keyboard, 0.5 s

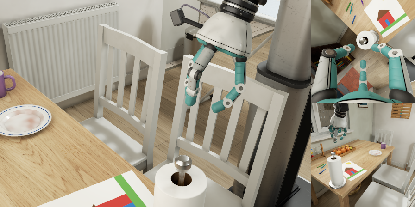R 94 323 559, -32 91 -25, 56 39 73, 48, tips 0 -32 147, 28 16 147, -28 16 147. Camera 718, 2 52 85, 100 -4 0

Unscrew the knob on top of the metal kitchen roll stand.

> f51 i1 l1 x1
